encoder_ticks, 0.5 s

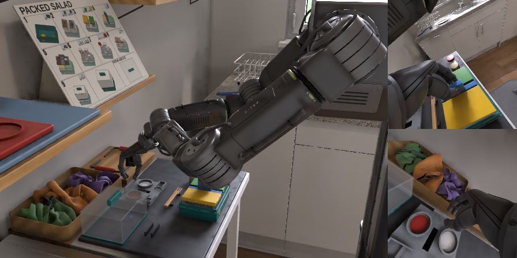R joints 33 13 -39 60 16 -47 40, 620 -127 66, -1 16 -99, 100 -9 -2, 17, tips 13 25 104, 20 54 105, 5 54 105, -9 34 56, -18 33 50. L joints 45 10 -77 73 84 -60 -40, 378 -96 100, -30 2 -95, 7 100 0, 7, tips 13 -30 104, 20 -49 105, 6 -49 105, -8 -36 47, -18 -35 43. Torso joints 936. Base. Camera 160 960 684, 22 -90 -37, -97 -23 1
2429,2201,1605,2732,2225,1508,2498,17,13,25,104,20,54,105,5,54,105,-9,34,56,-18,33,50,2559,2159,1175,2875,3000,1363,1596,7,13,-30,104,20,-49,105,6,-49,105,-8,-36,47,-18,-35,43,936,0,0,2048

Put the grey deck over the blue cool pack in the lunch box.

2435,2176,1603,2652,2220,1569,2488,8,13,32,103,19,49,104,5,50,104,-8,34,55,-18,33,50,2559,2159,1175,2875,3000,1363,1596,0,15,-45,99,19,-40,102,4,-42,101,-9,-36,47,-18,-35,43,936,0,0,2048
